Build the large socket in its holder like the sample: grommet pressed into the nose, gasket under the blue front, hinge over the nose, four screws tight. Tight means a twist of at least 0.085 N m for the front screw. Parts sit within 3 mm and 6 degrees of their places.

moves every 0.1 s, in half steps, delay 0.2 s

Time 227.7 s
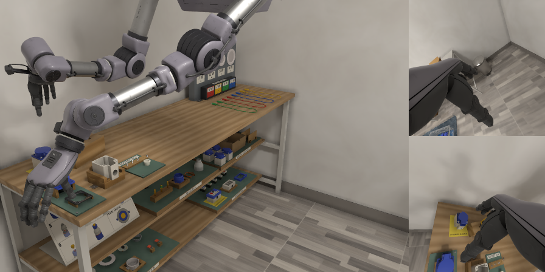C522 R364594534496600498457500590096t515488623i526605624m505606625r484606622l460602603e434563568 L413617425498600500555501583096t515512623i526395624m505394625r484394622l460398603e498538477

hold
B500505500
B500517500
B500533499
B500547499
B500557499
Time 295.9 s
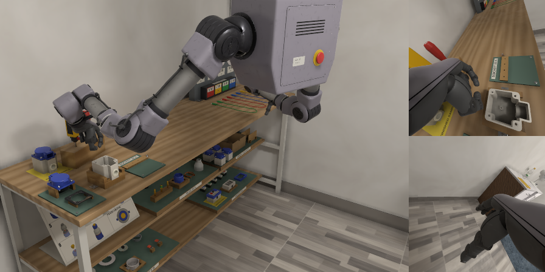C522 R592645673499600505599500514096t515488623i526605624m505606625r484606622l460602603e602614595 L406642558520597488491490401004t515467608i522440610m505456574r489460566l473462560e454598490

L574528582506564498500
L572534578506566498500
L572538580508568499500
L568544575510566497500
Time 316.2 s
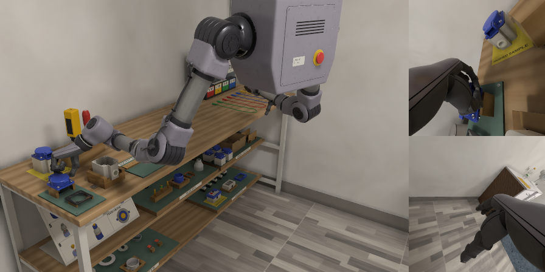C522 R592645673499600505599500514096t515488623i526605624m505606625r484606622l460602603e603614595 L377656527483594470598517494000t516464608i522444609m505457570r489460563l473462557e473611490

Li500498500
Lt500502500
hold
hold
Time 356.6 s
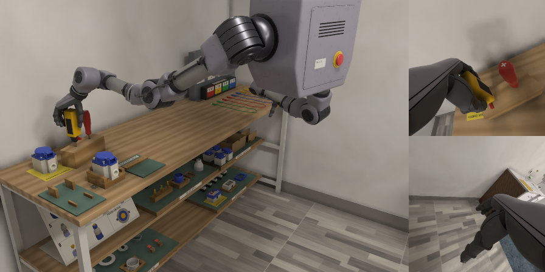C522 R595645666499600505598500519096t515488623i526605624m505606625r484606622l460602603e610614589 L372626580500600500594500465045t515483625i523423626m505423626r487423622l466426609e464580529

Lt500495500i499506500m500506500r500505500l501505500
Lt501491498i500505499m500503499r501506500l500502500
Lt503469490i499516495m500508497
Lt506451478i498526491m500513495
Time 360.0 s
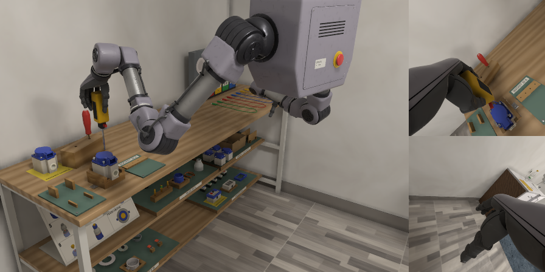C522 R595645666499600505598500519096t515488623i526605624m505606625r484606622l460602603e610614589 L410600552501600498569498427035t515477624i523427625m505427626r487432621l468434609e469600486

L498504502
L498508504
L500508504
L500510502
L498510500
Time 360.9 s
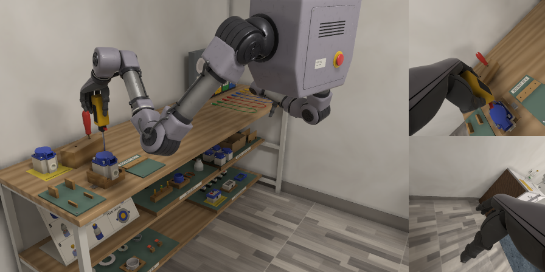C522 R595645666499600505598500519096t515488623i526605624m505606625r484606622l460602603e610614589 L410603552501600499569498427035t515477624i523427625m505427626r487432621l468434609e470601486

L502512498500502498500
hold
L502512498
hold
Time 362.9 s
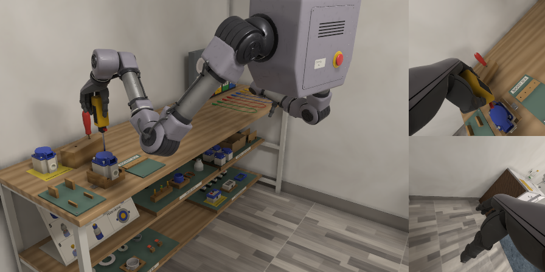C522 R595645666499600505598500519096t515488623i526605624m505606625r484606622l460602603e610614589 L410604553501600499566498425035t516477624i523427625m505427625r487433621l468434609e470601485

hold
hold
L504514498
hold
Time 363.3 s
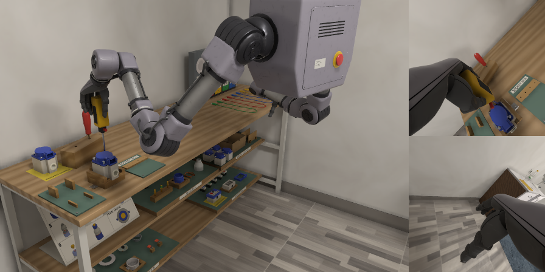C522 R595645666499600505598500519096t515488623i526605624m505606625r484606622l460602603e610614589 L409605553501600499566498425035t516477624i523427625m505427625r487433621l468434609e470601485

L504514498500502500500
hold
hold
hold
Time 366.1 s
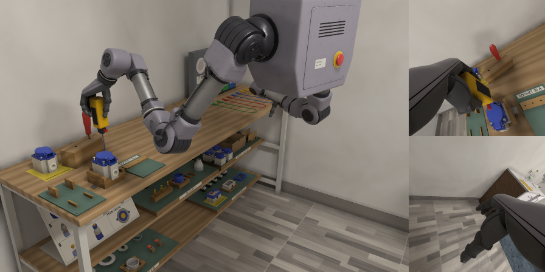C522 R595645666499600505598500519096t515488623i526605624m505606625r484606622l460602603e610614589 L409605553502600499590498457035t507477623i523430625m505426626r487430622l468434609e477605499

hold
hold
L500498500t513448473r500509497
hold
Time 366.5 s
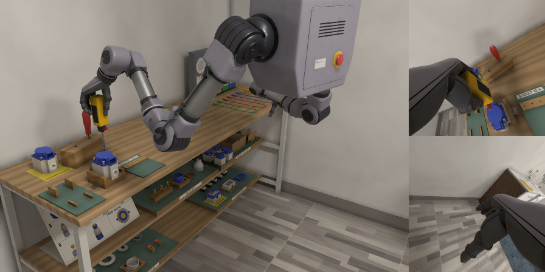C522 R595645666499600505598500519096t515488623i526605624m505606625r484606622l460602603e610614589 L409604553502600499590497457035t510478624i523429626m505426625r487432622l468434609e477604500

L500484498500506502500
L500462496502516502500
L502454474502528502500
L507466440502534502500t511448472i497531488r500506498
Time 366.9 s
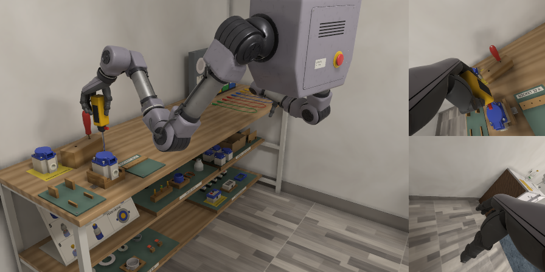C522 R595645666499600505598500519096t515488623i526605624m505606625r484606622l460602603e610614589 L409602553502600499589498454035t513478624i523429626m505427625r487433621l468434609e475603499

L514484421502534500500
L518494427502528500500
L515498439502522498500
L511508457502518498500
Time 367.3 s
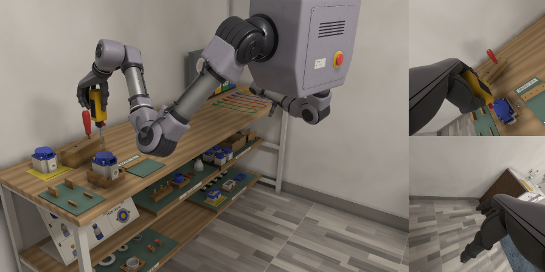C522 R595645666499600505598500519096t515488623i526605624m505606625r484606622l460602603e610614589 L411596542500600500577500436035t515478624i523428626m505428625r487434621l468434609e465593465

L508520475500512498500
L505524488
hold
L500502500
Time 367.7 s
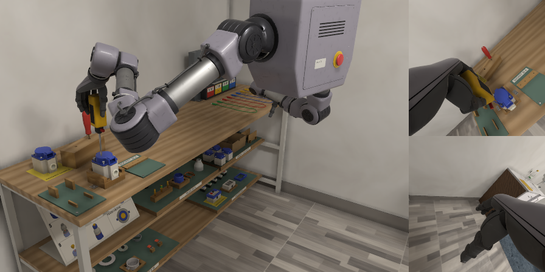C522 R595645666499600505598500519096t515488623i526605624m505606625r484606622l460602603e610614589 L413599534500600500569500428035t516478624i523428626m505428625r487434621l468434609e461576444

hold
hold
hold
L500500502
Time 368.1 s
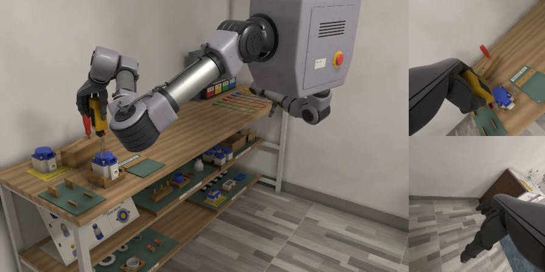C522 R595645666499600505598500519096t515488623i526605624m505606625r484606622l460602603e610614589 L413600534501600500569500428035t516478624i523428626m505428625r487434621l468434609e462576444

L500504504
L500508506
L500510504
L500510502
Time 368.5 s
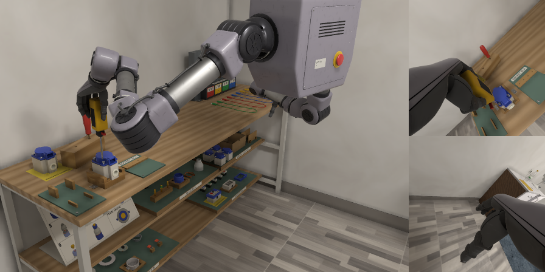C522 R595645666499600505598500519096t515488623i526605624m505606625r484606622l460602603e610614589 L413601534501600500569500428035t516478624i523428626m505428625r487434621l468434609e463579446

L500508500
L500508500
L500508502500502500500
L500508500
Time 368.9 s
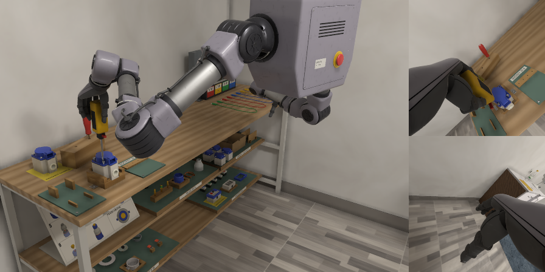C522 R595645666499600505598500519096t515488623i526605624m505606625r484606622l460602603e610614589 L414603535501600500569500428035t516478624i523428626m505428625r487434621l468434609e464581447

L500510498t507448473r500505499
L500510498
hold
L502512498
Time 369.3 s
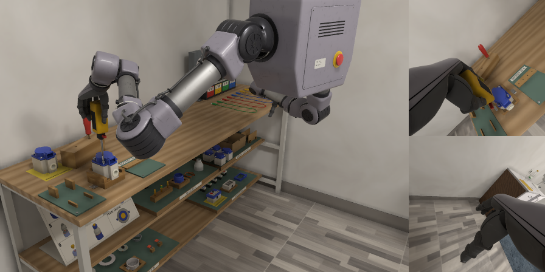C522 R595645666499600505598500519096t515488623i526605624m505606625r484606622l460602603e610614589 L413603535501600500568500427035t516478624i523428626m505428625r488434621l468434609e464582447

L502512498500502500500
hold
hold
hold
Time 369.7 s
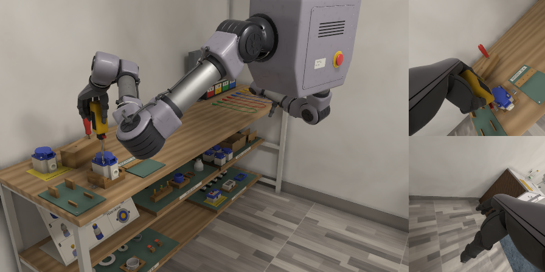C522 R595645666499600505598500519096t515488623i526605624m505606625r484606622l460602603e610614589 L413604535500600500568500426035t516478624i523428626m505427625r488434621l468434609e464582447

L500512498
hold
L502512498500502498500
hold
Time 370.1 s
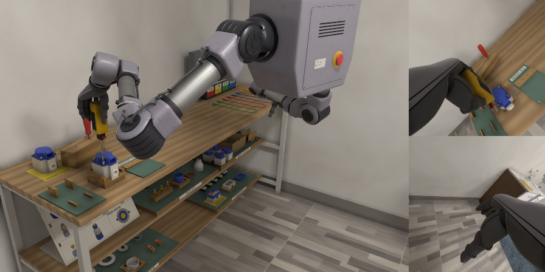C522 R595645666499600505598500519096t515488623i526605624m505606625r484606622l460602603e610614589 L413604535500600500568500426035t516478624i523428626m505427625r488434621l468434609e464582447

hold
L502512498500500500500
hold
L502512498500502500500
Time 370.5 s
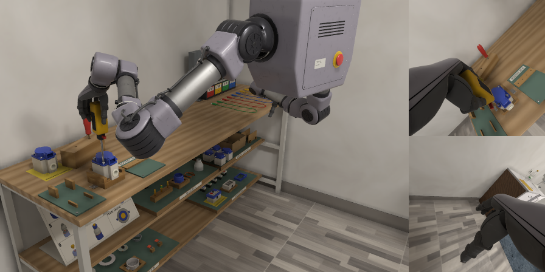C522 R595645666499600505598500519096t515488623i526605624m505606625r484606622l460602603e610614589 L413604535501600501567500426035t516478624i523428626m505427625r488434621l468434609e464581447

hold
L502512498
L502514498
hold
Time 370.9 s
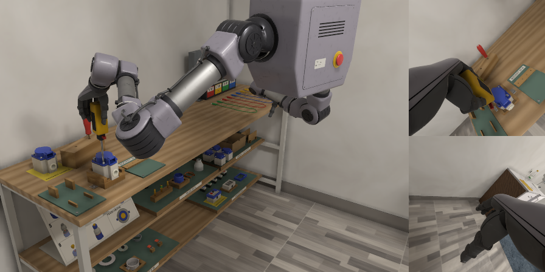C522 R595645666499600505598500519096t515488623i526605624m505606625r484606622l460602603e610614589 L413604535500600500566500425035t516478624i523428626m505427625r488434621l468434609e464581446

hold
L502514498500502500500t506448473i497532487r500505499
hold
hold
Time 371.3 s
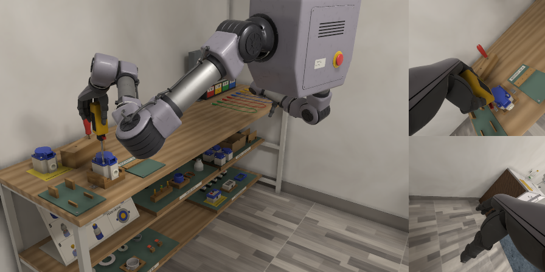C522 R595645666499600505598500519096t515488623i526605624m505606625r484606622l460602603e610614589 L413605535500600500566500425035t516478624i523428626m505427625r487434621l468434609e464581446

L502512498500500498500
hold
L502512498
L502512498500502500500
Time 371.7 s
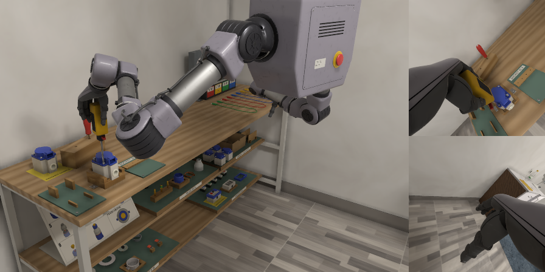C522 R595645666499600505598500519096t515488623i526605624m505606625r484606622l460602603e610614589 L413605535501600500566500424035t514478624i523428626m505427625r487433622l468434609e464581446

hold
hold
hold
hold
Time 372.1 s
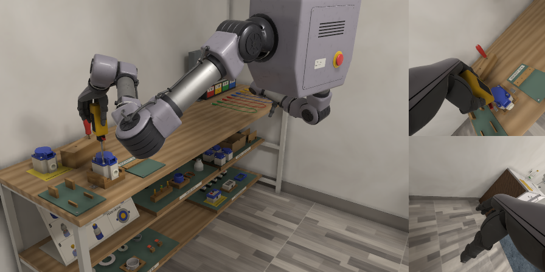C522 R595645666499600505598500519096t515488623i526605624m505606625r484606622l460602603e610614589 L413605535500600500565500424035t514478624i523428626m505427625r487433622l468434609e464581446

L502512500500502498500
hold
hold
L502498500500500500500
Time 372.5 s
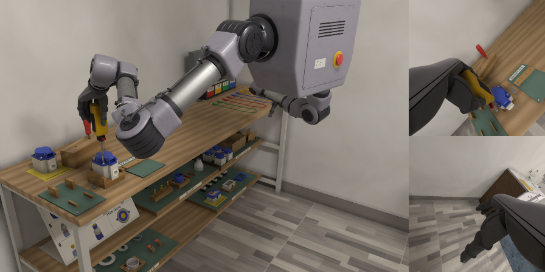C522 R595645666499600505598500519096t515488623i526605624m505606625r484606622l460602603e610614589 L413605535501600500565500424035t516478624i523428626m505428625r488434621l468434609e464581446

hold
L502500502t499448473m500516494
Li497534486r499499501
hold
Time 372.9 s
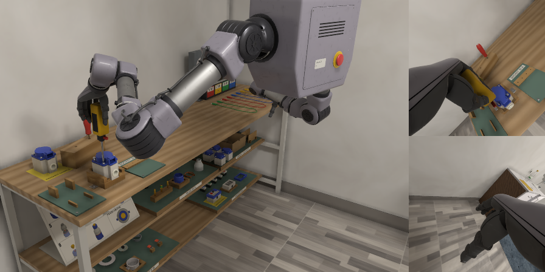C522 R595645666499600505598500519096t515488623i526605624m505606625r484606622l460602603e610614589 L413605535501600500566500425035t523477624i523427626m505430625r488437621l468434609e464581446

Lt496449473
L500500502500494500500r499498500
L500498502500480500500
L500498504500470500500
L498498502500468500500t498449474i497533487r500505499
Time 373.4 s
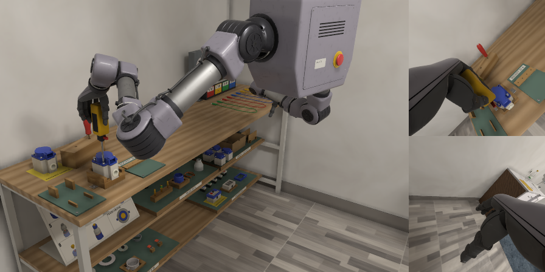C522 R595645666499600505598500519096t515488623i526605624m505606625r484606622l460602603e610614589 L413605535501600500570500429035t520477624i523427625m505429625r488435621l468434609e466585449

L496498502500468500500
L496498500500468500500
L496498502500476500500t507450474i497532488m500519493r500509497
L498498500500486500500
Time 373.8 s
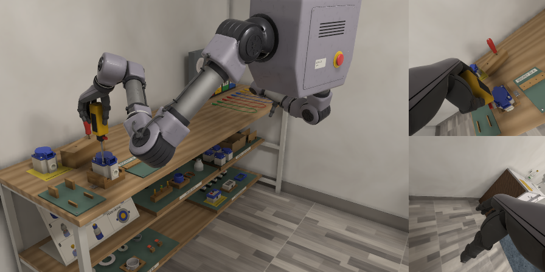C522 R595645666499600505598500519096t515488623i526605624m505606625r484606622l460602603e610614589 L413605535501600501585500448035t510477624i523428625m505426625r487431622l468434609e471596461

L498494498500492500500
Lt513449474i498529488r500510497
L500490498498498500500
L500490496
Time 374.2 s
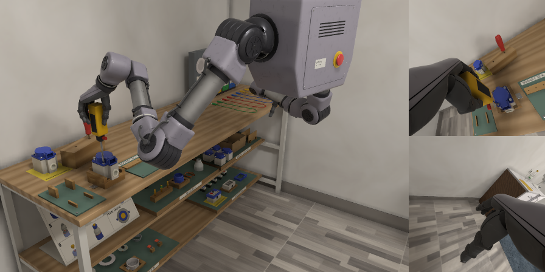C522 R595645666499600505598500519096t515488623i526605624m505606625r484606622l460602603e610614589 L413605535501600501590500457035t507478623i523429625m505426625r487431622l468434609e472599465

Lt513449474r500509497
L498496498
hold
Lt512448473i498530488r500507498
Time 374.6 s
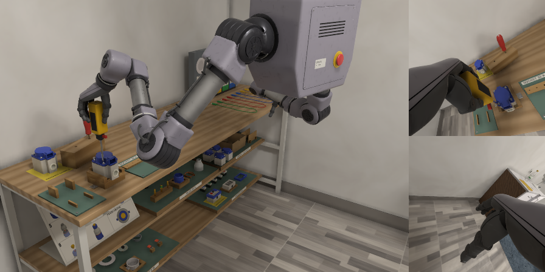C522 R595645666499600505598500519096t515488623i526605624m505606625r484606622l460602603e610614589 L413603534501600500591499458035t510478624i523429625m505427625r487432622l468434609e471598465

hold
hold
hold
hold
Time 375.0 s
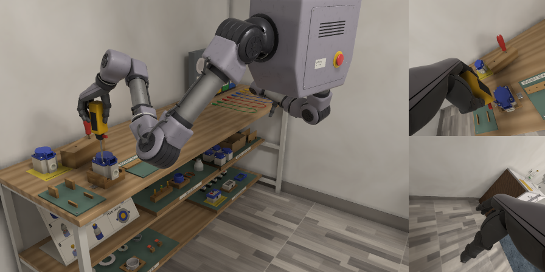C522 R595645666499600505598500519096t515488623i526605624m505606625r484606622l460602603e610614589 L413603534501600500591499458035t513478624i523429625m505427625r487433621l468434609e471598464

L500480500502508500500
L502464504502518500500
L513460519502532500500
L527472538504542498500t511448473m500518494r500506498
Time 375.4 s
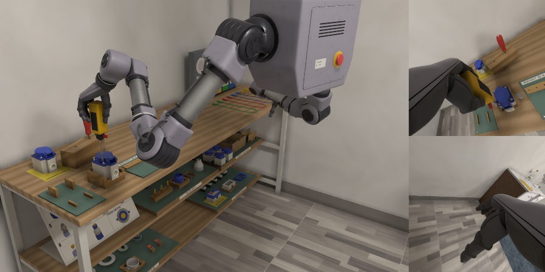C522 R596645667499600505598500519096t515488623i526605624m505606625r484606622l460602603e610614589 L413601535501600501589500454035t513478624i523429625m505427625r487433621l468434609e468594461

L536486549504544498500
L531498544504536498500
L520512530502522498500
L507520511i497531488r499504499
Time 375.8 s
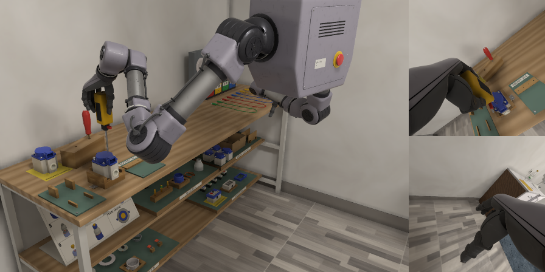C522 R595645666499600505598500519096t515488623i526605624m505606625r484606622l460602603e610614589 L418597542502600502573500432035t516478624i523428625m505428625r488434621l468434609e467594464

L502516500
hold
hold
L498498502
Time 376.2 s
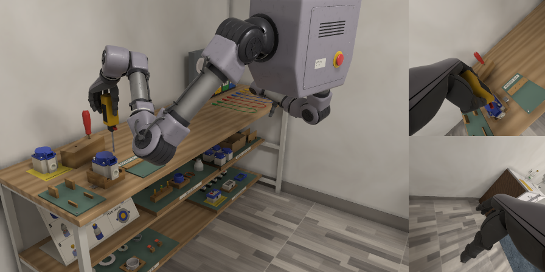C522 R595645666499600505598500519096t515488623i526605624m505606625r484606622l460602603e610614589 L420600544503600503569500428035t516478624i523428625m505428625r488434621l468434609e469597465

hold
hold
hold
L500500498
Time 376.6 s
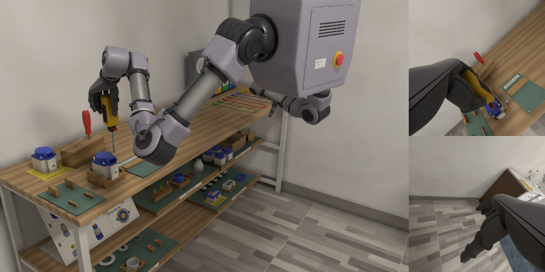C522 R595645666499600505598500519096t515488623i526605624m505606625r484606622l460602603e610614589 L420600545503600503569500428035t516478624i523428625m505428625r488434621l468434609e469597466

L500504498
L502508496
L500510498
L500510498t506447472r499504499
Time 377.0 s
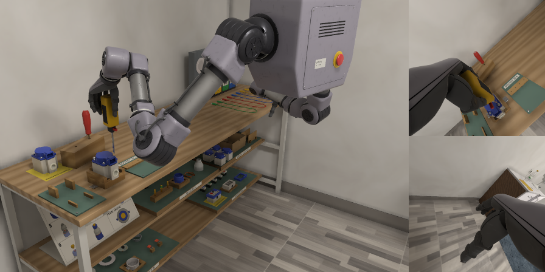C522 R595645666499600505598500519096t515488623i526605624m505606625r484606622l460602603e610614589 L420601544503600503569500428035t516478624i523428625m505428625r488434621l468434609e470597465

L500510500
L500508500
L500508500
L500510500500502500500
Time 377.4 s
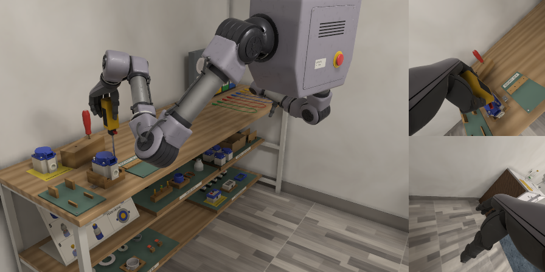C522 R595645666499600505598500519096t515488623i526605624m505606625r484606622l460602603e610614589 L420603544503600503569500428035t514478624i523428625m505428625r487434621l468434609e471598464

L500512500
hold
L502512498
hold
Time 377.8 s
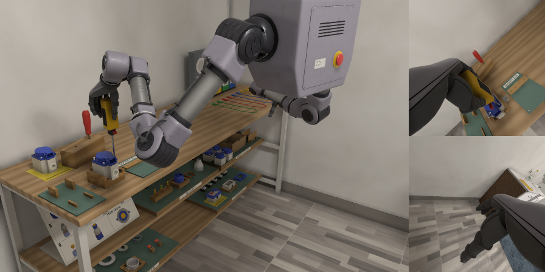C522 R595645666499600505598500519096t515488623i526605624m505606625r484606622l460602603e610614589 L420603544503600503568501427035t514478624i523428625m505428625r487434621l468434609e471597464

L504512498500502500500
hold
L502514500
hold
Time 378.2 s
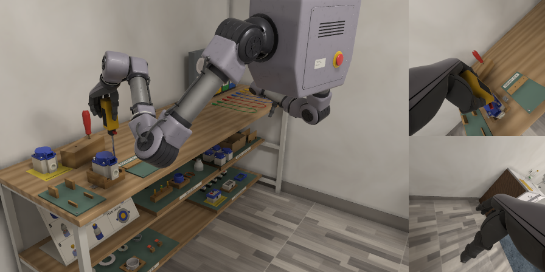C522 R595645666499600505598500519096t515488623i526605624m505606625r484606622l460602603e610614589 L420604544502600503568501426035t514478624i523428625m505428625r487434621l468434609e471597463

hold
hold
L504514498500502500500
hold
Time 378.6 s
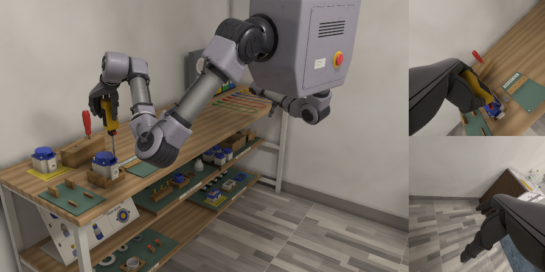C522 R595645666499600505598500519096t515488623i526605624m505606625r484606622l460602603e610614589 L420604544502600503568501426035t514478624i523428625m505428625r487434621l468434609e471598464

hold
L502512498500502498500t509448473r499505499
L502512498
L502514498
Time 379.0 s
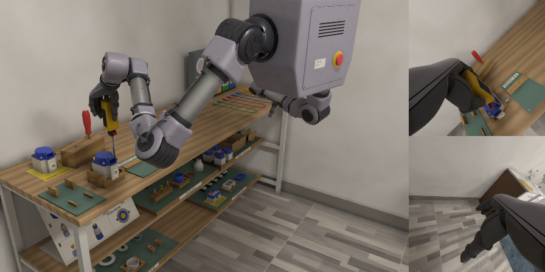C522 R595645666499600505598500519096t515488623i526605624m505606625r484606622l460602603e610614589 L420604544503600503567501426035t514478624i523428625m505428625r487434621l468434609e471597463

hold
hold
hold
L502514498500502500500
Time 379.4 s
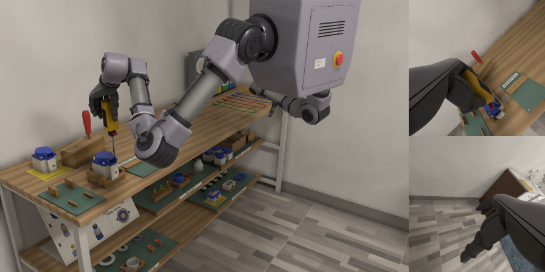C522 R595645666499600505598500519096t515488623i526605624m505606625r484606622l460602603e610614589 L420605544503600503566501425035t516478624i523428625m505428625r488434621l468434609e471597463

hold
hold
hold
hold
